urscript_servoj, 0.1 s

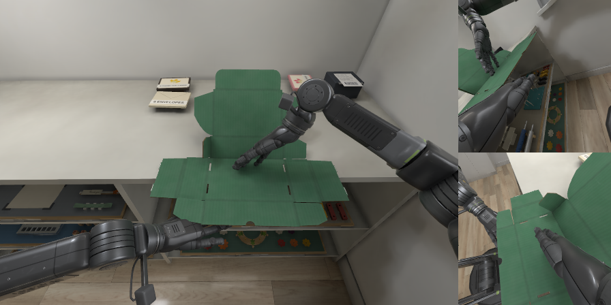R joints 84 33 -68 83 105 -90 12, 465 -96 869, -67 3 -74, 51 75 -43, 30, tips 55 104 75, 27 144 97, 3 153 102, -13 146 94, -39 118 91. L joints 48 57 -70 133 41 -43 19, 355 81 731, 10 -16 -98, -52 84 -19, 29, tips 55 -104 74, 27 -144 97, 5 -153 102, -17 -145 97, -39 -121 88. Torso joints 188. Base. Head 0 36. Camera 155 0 1273, 71 0 -71, 0 -100 0
servoj([1.4632, 0.5816, -1.1819, 1.4457, 1.8370, -1.5770, 0.2036]) # right
rq_move(176) # right
set_thumb([0.055, 0.104, 0.075]) # right
set_index([0.027, 0.144, 0.097]) # right
set_middle([0.003, 0.153, 0.102]) # right
set_ring([-0.013, 0.146, 0.094]) # right
set_little([-0.039, 0.118, 0.091]) # right
servoj([0.8429, 1.0000, -1.2265, 2.3245, 0.7120, -0.7564, 0.3320]) # left
rq_move(177) # left
set_thumb([0.055, -0.104, 0.074]) # left
set_index([0.027, -0.144, 0.097]) # left
set_middle([0.005, -0.153, 0.102]) # left
set_ring([-0.017, -0.145, 0.097]) # left
set_little([-0.039, -0.121, 0.088]) # left
set_torso([0.188])
set_base([0.000, 0.000, 0.0000])
set_head([-0.0012, 0.6299])

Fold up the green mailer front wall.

servoj([1.4842, 0.5523, -1.1960, 1.4006, 1.8512, -1.6347, 0.2272]) # right
rq_move(178) # right
set_thumb([0.056, 0.104, 0.074]) # right
set_index([0.027, 0.143, 0.097]) # right
set_middle([0.002, 0.152, 0.103]) # right
set_ring([-0.030, 0.142, 0.098]) # right
set_little([-0.040, 0.123, 0.085]) # right
servoj([0.8456, 1.0002, -1.2255, 2.3266, 0.7129, -0.7601, 0.3325]) # left
rq_move(178) # left
set_thumb([0.056, -0.104, 0.074]) # left
set_index([0.027, -0.143, 0.097]) # left
set_middle([0.004, -0.153, 0.101]) # left
set_little([-0.040, -0.123, 0.085]) # left
set_head([0.0007, 0.6291])
